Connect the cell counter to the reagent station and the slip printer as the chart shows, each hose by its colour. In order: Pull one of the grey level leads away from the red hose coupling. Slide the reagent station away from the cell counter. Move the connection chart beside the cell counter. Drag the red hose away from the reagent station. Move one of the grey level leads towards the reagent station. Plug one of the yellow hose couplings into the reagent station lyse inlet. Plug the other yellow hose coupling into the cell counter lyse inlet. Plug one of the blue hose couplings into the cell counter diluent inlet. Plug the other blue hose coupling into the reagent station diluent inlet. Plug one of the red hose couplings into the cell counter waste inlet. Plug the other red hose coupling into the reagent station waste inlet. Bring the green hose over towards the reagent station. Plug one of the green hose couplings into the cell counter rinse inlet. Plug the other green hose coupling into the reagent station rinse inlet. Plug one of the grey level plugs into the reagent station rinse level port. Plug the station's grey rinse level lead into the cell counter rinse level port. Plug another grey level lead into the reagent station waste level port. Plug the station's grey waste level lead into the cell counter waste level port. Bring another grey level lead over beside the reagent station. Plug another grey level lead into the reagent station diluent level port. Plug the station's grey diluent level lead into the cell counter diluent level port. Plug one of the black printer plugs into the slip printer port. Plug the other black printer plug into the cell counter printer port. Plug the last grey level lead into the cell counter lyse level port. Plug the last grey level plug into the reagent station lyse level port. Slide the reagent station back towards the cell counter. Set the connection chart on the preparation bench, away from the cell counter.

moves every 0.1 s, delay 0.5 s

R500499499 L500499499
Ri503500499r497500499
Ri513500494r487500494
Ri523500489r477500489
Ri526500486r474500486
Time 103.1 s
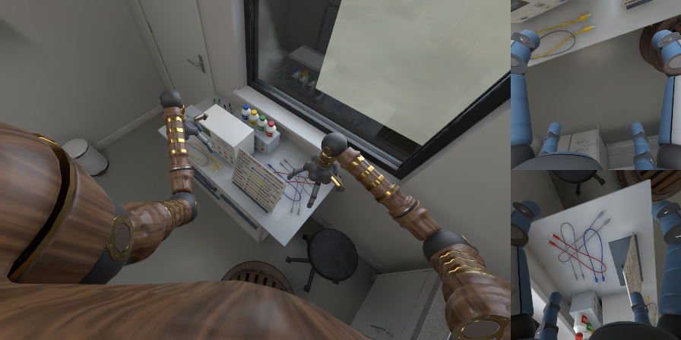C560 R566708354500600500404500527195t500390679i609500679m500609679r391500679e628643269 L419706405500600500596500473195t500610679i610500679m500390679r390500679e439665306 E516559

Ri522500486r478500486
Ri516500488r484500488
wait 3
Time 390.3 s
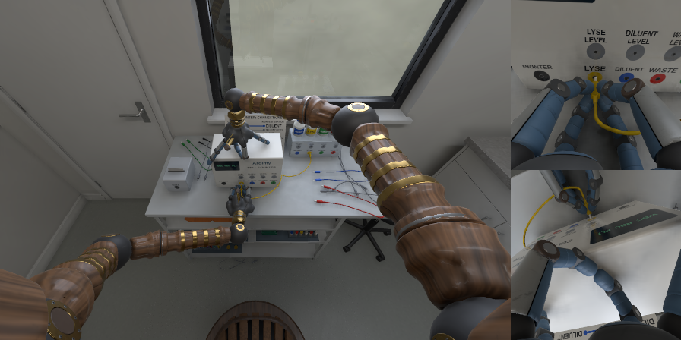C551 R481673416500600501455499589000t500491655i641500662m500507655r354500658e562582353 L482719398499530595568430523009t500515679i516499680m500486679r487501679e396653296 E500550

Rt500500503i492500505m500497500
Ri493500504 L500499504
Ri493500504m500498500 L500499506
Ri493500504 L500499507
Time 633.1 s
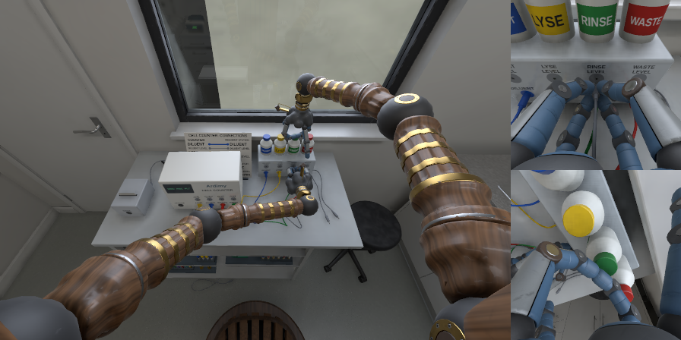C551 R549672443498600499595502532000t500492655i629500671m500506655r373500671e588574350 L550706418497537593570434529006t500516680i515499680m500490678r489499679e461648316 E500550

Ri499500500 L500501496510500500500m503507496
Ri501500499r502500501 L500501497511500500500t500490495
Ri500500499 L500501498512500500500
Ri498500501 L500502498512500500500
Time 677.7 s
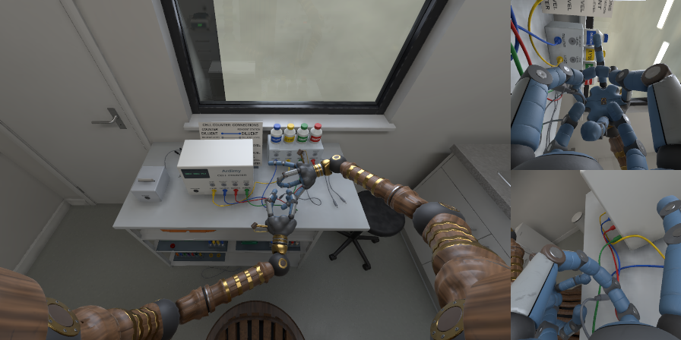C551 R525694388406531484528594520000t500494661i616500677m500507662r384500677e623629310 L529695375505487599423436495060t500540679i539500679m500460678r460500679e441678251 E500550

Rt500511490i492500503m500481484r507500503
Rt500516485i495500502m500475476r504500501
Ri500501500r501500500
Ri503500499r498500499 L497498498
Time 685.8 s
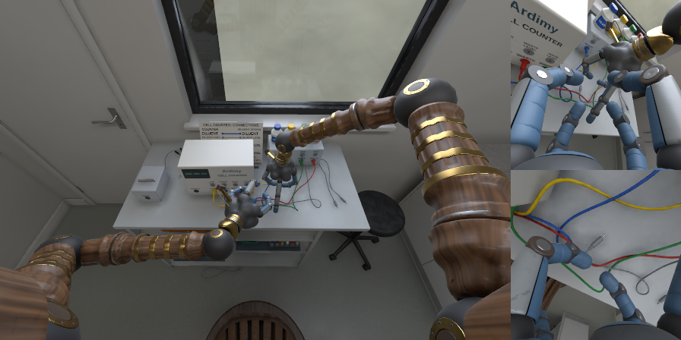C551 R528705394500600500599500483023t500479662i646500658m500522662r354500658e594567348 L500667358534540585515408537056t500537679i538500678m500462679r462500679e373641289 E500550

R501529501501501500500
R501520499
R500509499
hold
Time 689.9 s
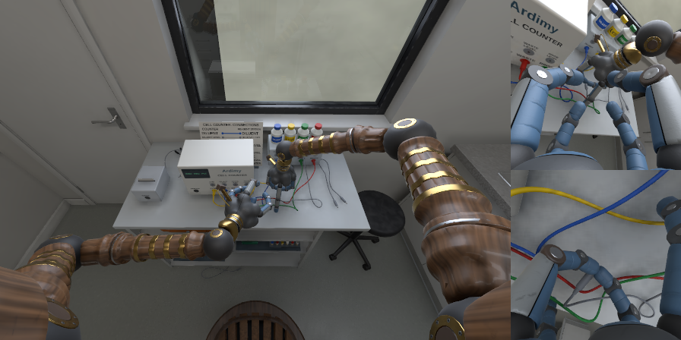C551 R531719398500600500598500480000t500493663i615500677m500509663r381500675e597588345 L500666358534540585515408537056t500537679i538500678m500462679r462500679e373641289 E500550

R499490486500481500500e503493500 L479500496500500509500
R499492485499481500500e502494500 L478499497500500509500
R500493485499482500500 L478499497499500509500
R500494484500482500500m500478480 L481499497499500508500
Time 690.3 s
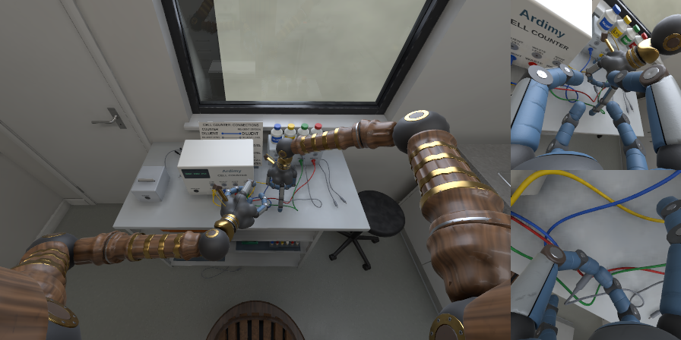C551 R530711393500600501600500501000t500493663i615500677m500509663r384500676e601580345 L494666357531542585521409537056t500537679i538500678m500462679r462500679e369636289 E500550

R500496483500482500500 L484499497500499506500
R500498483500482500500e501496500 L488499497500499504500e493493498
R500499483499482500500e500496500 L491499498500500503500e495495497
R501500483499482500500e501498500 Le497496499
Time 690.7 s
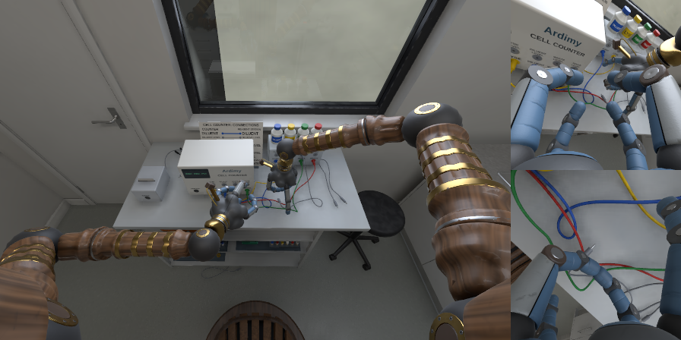C551 R530707387500600500596500530000t500494662i615500677m500508662r384500676e604576344 L484666356526546585533413537056t500537679i538500678m500462679r462500679e363629290 E500550

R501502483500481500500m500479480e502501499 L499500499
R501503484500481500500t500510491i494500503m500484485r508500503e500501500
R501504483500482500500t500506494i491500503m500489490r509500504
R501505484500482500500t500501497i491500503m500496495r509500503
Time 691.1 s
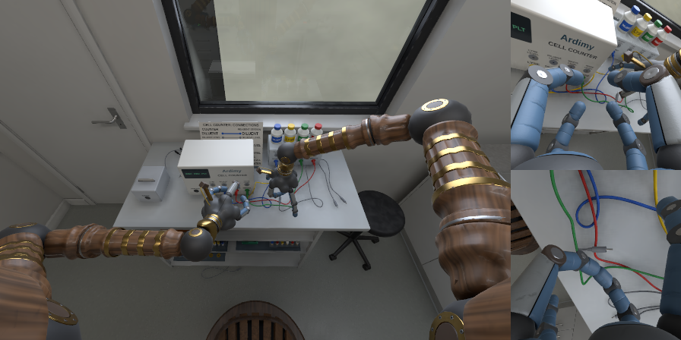C551 R530706380500600500583500555000t500494662i615500677m500508662r384500676e605573344 L478666355522548585538416538056t500537679i538500678m500462679r462500679e359625290 E500550

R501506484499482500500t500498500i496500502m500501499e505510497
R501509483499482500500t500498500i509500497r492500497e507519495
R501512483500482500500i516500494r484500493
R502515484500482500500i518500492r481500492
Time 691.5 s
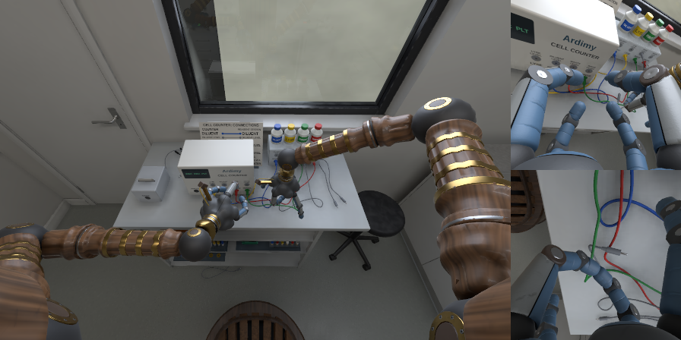C551 R530708373500600501564499577000t500494662i611500679m500508662r389500679e607572343 L478666355522548585539416538056t500537679i538500678m500462679r462500679e359625289 E500550

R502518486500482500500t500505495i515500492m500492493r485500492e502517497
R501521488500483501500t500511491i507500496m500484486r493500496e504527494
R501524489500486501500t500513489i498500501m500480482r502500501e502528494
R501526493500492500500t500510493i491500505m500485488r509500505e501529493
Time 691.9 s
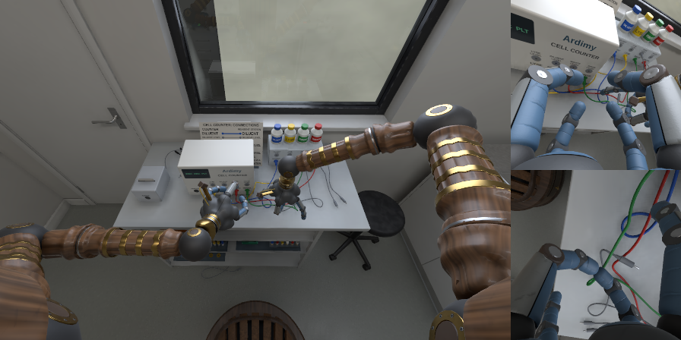C551 R530712366500600500540500591000t500491662i614500678m500509661r386500678e609578342 L478667355522548585539416538056t500537679i538500678m500462679r462500679e359625289 E500550

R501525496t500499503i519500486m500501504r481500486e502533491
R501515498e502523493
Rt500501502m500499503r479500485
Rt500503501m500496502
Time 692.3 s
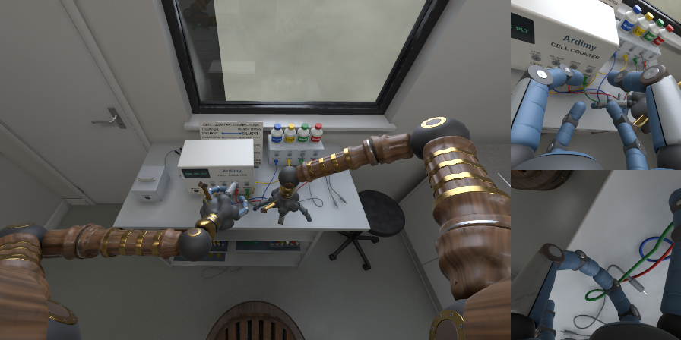C551 R531721361499600500516501599000t500494659i627500671m500507659r373500671e610586340 L478666355522548585539416538056t500537679i538500678m500462679r462500679e359625290 E500550

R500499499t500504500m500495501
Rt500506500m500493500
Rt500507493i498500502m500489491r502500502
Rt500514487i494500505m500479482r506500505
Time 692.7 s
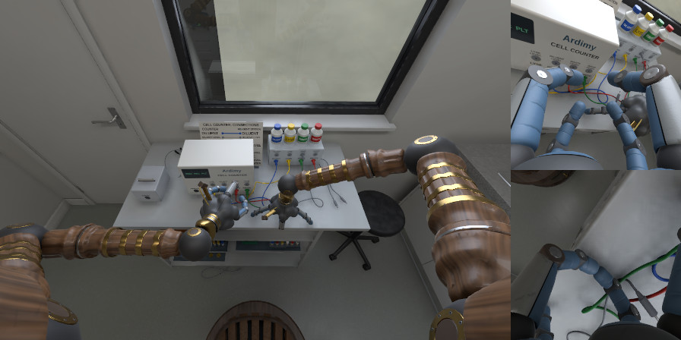C551 R531728361500600499514501599000t500492663i643500660m500509663r357500659e611595337 L478666355522548585539416538056t500537679i538500678m500462679r462500679e359625290 E500550

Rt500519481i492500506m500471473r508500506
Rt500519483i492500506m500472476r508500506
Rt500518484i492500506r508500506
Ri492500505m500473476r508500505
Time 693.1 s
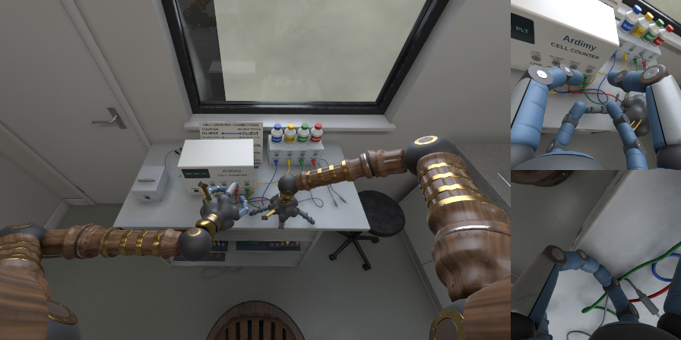C551 R531728361500600500514500599000t500493666i645500658m500508667r354500658e611595337 L478666355522548585539416538056t500537679i538500678m500462679r462500679e359625290 E500550

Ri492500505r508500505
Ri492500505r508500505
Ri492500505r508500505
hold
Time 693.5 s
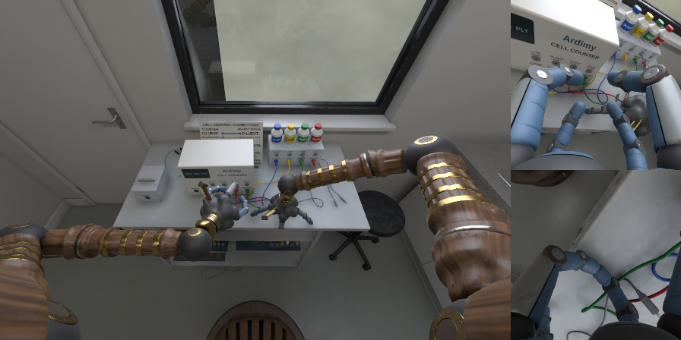C551 R531728361500600500514500599000t500493664i636500665m500506665r363500665e611595337 L478666355522548585539416538056t500537679i538500678m500462679r462500679e359625290 E500550

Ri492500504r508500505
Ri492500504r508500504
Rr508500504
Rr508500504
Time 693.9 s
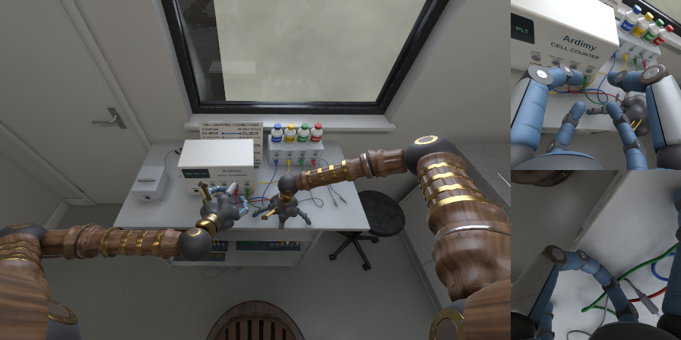C551 R531728361500600500514500599000t500493665i629500669m500506665r370500669e611595337 L478666355522548585539416538056t500537679i538500678m500462679r462500679e359625290 E500550

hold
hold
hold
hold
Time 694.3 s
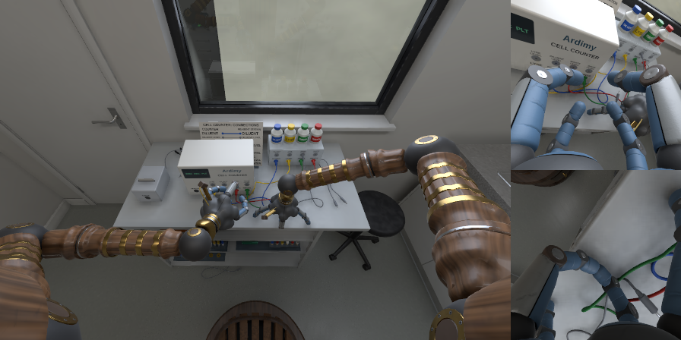C551 R531728361500600500514500599000t500493665i626500671m500506665r373500671e611595337 L478666356522548585539416538056t500537679i538500678m500462679r462500679e359625290 E500550

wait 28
R500489499t500515485i497500502m500477478r503500502
R500476499501501500500t500503492i503500499m500492488r494500497
R500472502501506500500t500489497i515500491m500510496r486500491e506484501
R500474503502511500500t500485499i522500485m500517499r480500486e506486500
R500478504502515500500r484500488e505492499
R499482505503518500500e505497498
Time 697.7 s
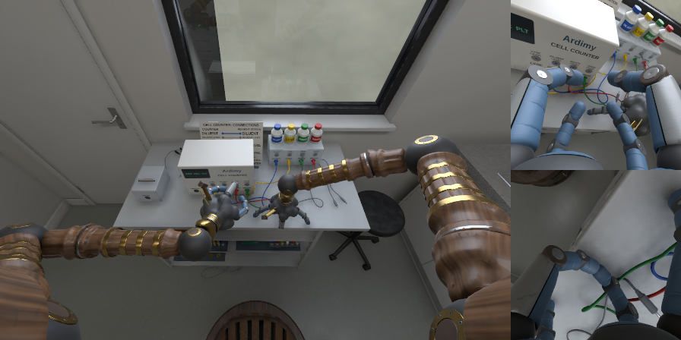C551 R531726361500600500514500599000t500493665i623500672m500506665r377500673e612594337 L478666355522548585539416538056t500537679i538500678m500462679r462500679e359625290 E500550

R499484505503519500500e504499498
R499484506503519501500e505500497
R500485507503518501500e504501497
R499486508503518501500e503501498
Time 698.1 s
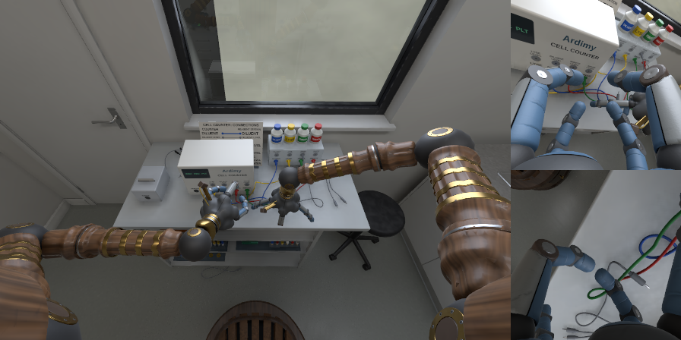C551 R531715363500600502529498596019t500480662i643500660m500518662r358500661e615588337 L478666355522548585539416538056t500537679i538500678m500462679r462500679e359625290 E500550

R499488509503518501500e501502499
R499490509504518501500
R499492509504519501500 L500499499
R499494508504519502500
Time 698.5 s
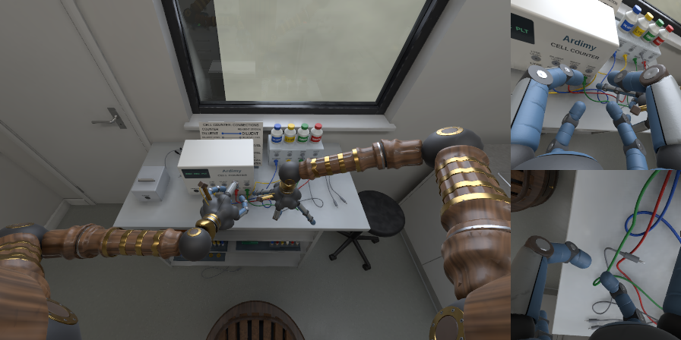C551 R530708366500600507555494583025t500478663i646500658m500523663r354500657e618587335 L478666355522548585539416538056t500537679i538500678m500462679r462500679e359625290 E500550

R500496507503518502500e500508498
R499496509503518502500e499506499
R499496509504518502500e499509498
R499497509504518502500e500511497
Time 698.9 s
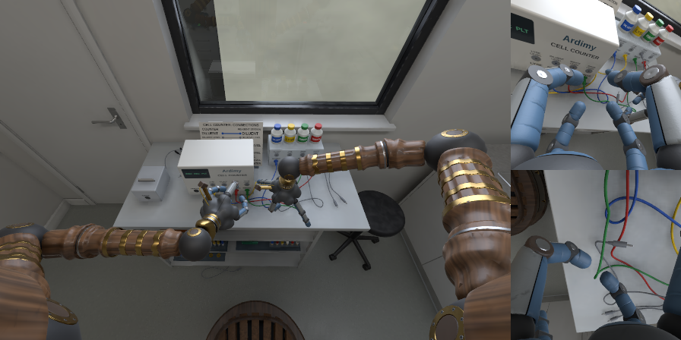C551 R530704370501599512576492564025t500478663i646500658m500523663r354500657e619589334 L478666355522548585539416538056t500537679i538500678m500462679r462500679e359625290 E500550

R499497509504518503500e499512497
R499497509504518503500e500513496
R499498508504517503500e501527490
R499498509504517503500e501543482
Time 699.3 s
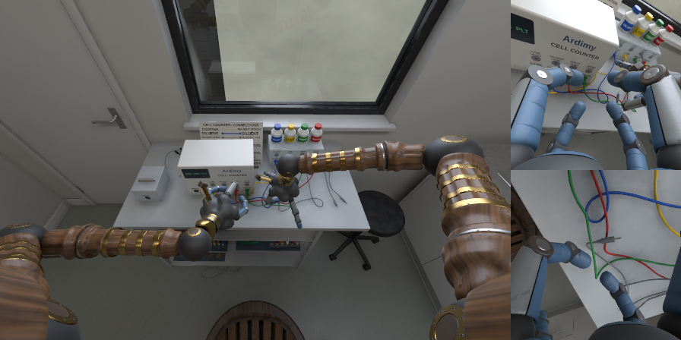C551 R529702374502599515590492543025t500478663i646500658m500523663r354500657e619591334 L478666355522548585539416538056t500537679i538500678m500462679r462500679e359625290 E500550

R499498509504518504500e499549478
R499497508504517504500e496545479
R500498505503510502500e495528487
R500500501501503500500
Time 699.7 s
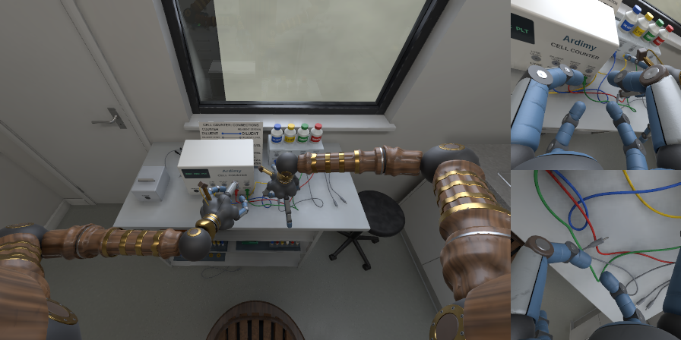C551 R529701379503598520599495513025t500478663i646500658m500523663r354500657e620600330 L478666355522548585539416538056t500537679i538500678m500462679r462500679e359625290 E500550

R500500499
hold
R500501499
R501511502500498500500e496513495
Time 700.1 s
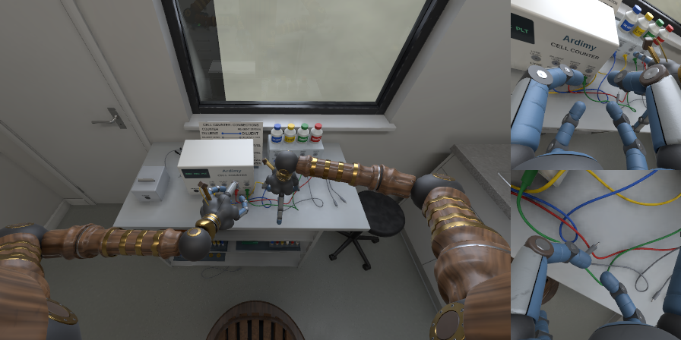C551 R528700383502597524599500490025t500478663i646500658m500523663r354500657e620617322 L478666355522548585539416538056t500537679i538500678m500462679r462500679e359625290 E500550

R502522506499497500500e492526488
R503531508499495500500e488534483
R503535509499493500500e488528486
R502532507499494501500e491517493
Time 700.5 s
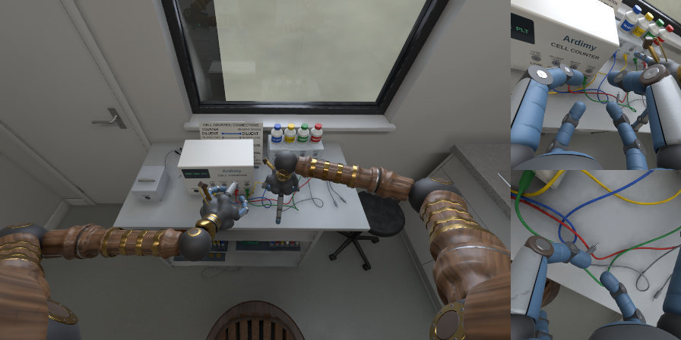C551 R528701383503597524599500489025t500478663i646500658m500523663r354500657e620618322 L478666355522548585539416538056t500537679i538500678m500462679r462500679e359625290 E500550

R501523504500497501500e494508498
R501511501e496503500
Re498501501
R500499499
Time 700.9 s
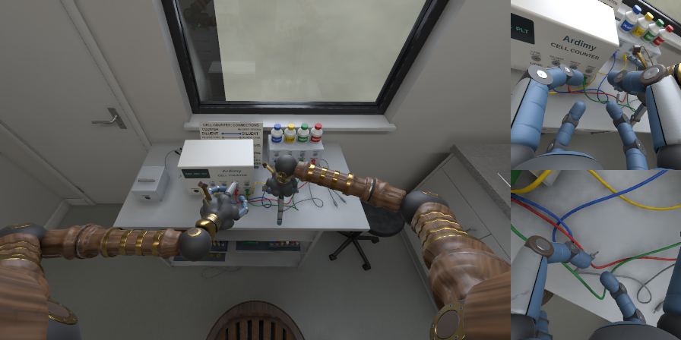C551 R529714387501598522600499497025t500478663i646500658m500523663r354500657e616630316 L478666355522548585539416538056t500537679i538500678m500462679r462500679e359625290 E500550

R500499499500499500500
hold
hold
Rt500503500m500497500
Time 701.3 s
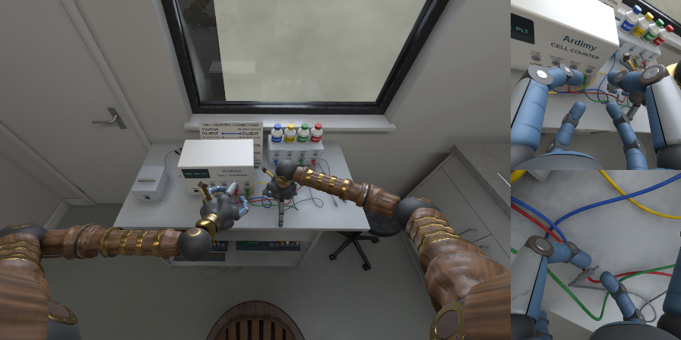C551 R530720388500598521600500500025t500478663i646500658m500523663r354500657e615632315 L478666355522548585539416538056t500537679i538500678m500462679r462500679e359625290 E500550

Rt500505500m500495500
Rm500495500
Rt500505500m500494499
Rt500505500m500494499
Rt500505500m500495500
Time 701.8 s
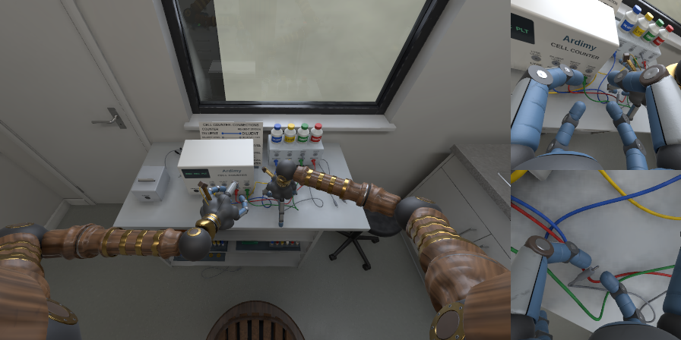C551 R529720388500598521600500501024t500478663i646500658m500522663r354500657e615631315 L478666355522548585539416538056t500537679i538500678m500462679r462500679e359625290 E500550

Rt500505500m500495500
Rt500505500m500495500
Rt500505500m500495500
Rt500505500m500495500
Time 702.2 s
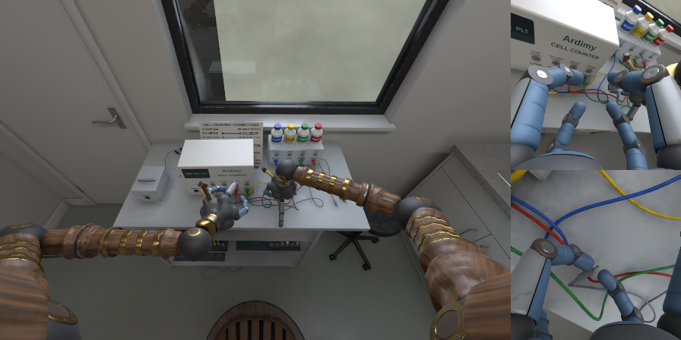C551 R529720388500598521600500501011t500485663i646500658m500516663r354500657e615631315 L478666355522548585539416538056t500537679i538500678m500462679r462500679e359625290 E500550

Rt500501499m500497498r500500501
Rt500507494i495500504m500488491r505500504
Rt500513488i493500506m500480482r507500506
Rt500516487i492500506m500476479r510500509
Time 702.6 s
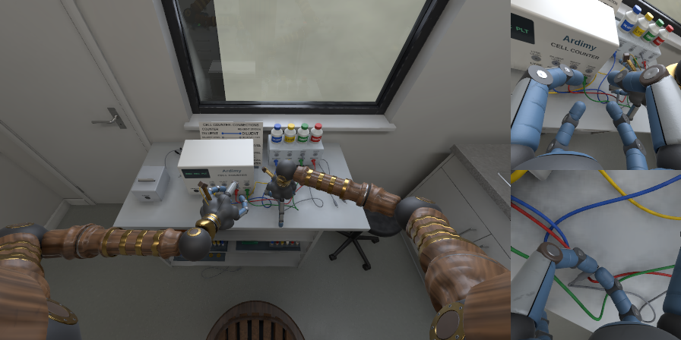C551 R529720388500598521600500501001t500490663i646500658m500511663r354500657e615631315 L478666355522548585539416538056t500537679i538500678m500462679r462500679e359625290 E500550

Ri492500506m500477479r507500505
R500498500i492500506r505500504
R500495501t500515486i492500505r505500504
R501491504i492500505r507500505
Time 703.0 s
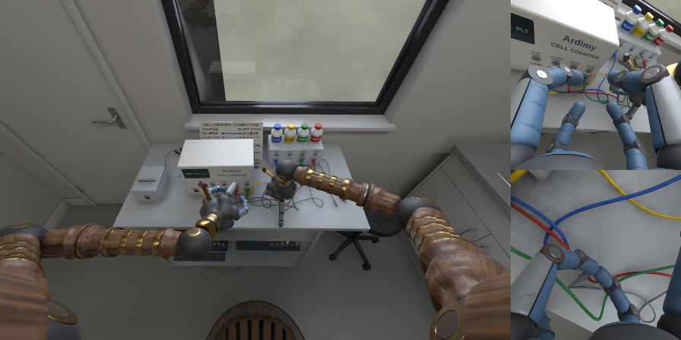C551 R529720388500598521600500501000t500492662i642500660m500508662r360500663e615631315 L478666355522548585539416538056t500537679i538500678m500462679r462500679e359625290 E500550

R501486506i492500505r504500502
R500481507i492500505
R500479507i492500505
R500487504i491500504
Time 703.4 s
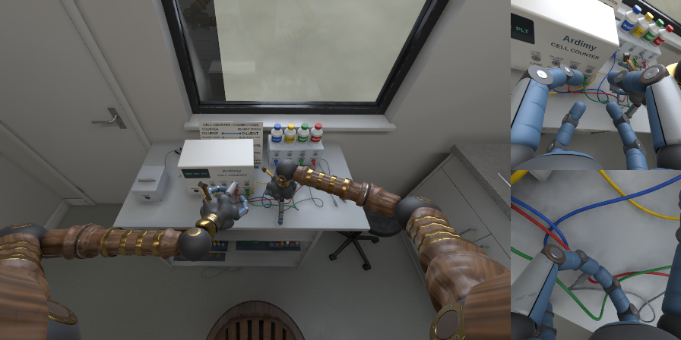C551 R529719389500598521600500501000t500493663i633500668m500508663r367500669e614631316 L478666355522548585539416538056t500537679i538500678m500462679r462500679e359625290 E500550

R500495500
Ri495500502
hold
R500499499500500501500t500516485m500475476e500497502
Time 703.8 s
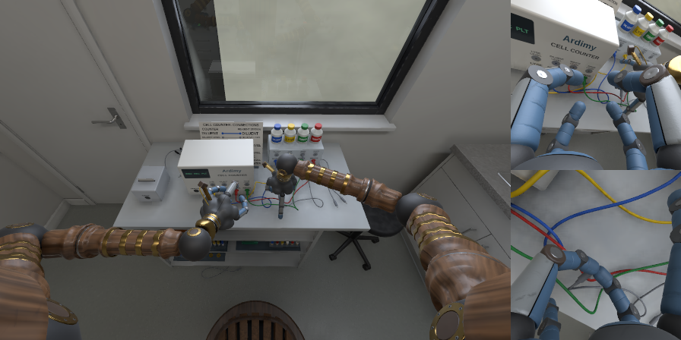C551 R530712392500598521600500501000t500493663i624500673m500508663r377500674e615628318 L478666355522548585539416538056t500537679i538500678m500462679r462500679e359625290 E500550

R500494499497499507500t500517484i499500501m500473474e506498497
R500488499495498513500t500518483m500473473e512501490
R500486499494498516500e513504487
R499486499493497517500e511505487 L502500498500500499500
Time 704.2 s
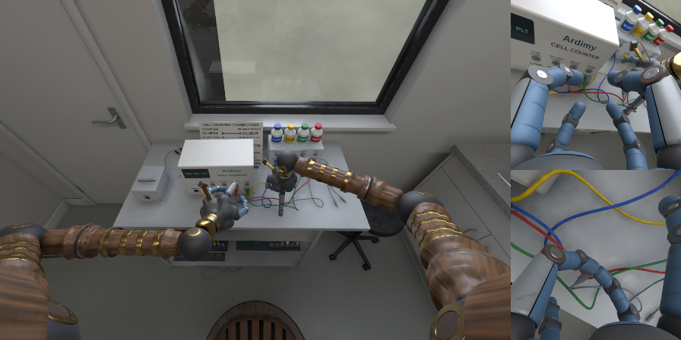C551 R529711392500598521600500501000t500493663i617500676m500508663r377500675e615628318 L478666355522548585539416538056t500537679i538500678m500462679r462500679e359625290 E500550

R499487499493497517500e508506488 L508504498500498496500
R498487500494497517500e505507489 L514509499501496492500
R496488500494497518500e502509490 L519511498501494489500
R495490499494498517500e499510491 L519512498501494487500
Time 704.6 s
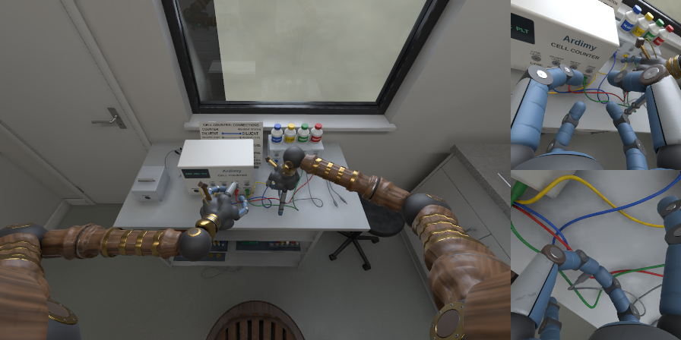C551 R528707392484598515599516502000t500493663i616500677m500508663r377500675e619628314 L478666355522548585539416538056t500537679i538500678m500462679r462500679e359625290 E500550

R496493499494498517500e496512492 L518511497501494486500
R496495499494497517500e493513493 L517510498501494486500
R497497500494497517500e490513495 L516510498501494486500
R496498500495498517500 L515510498501495485500
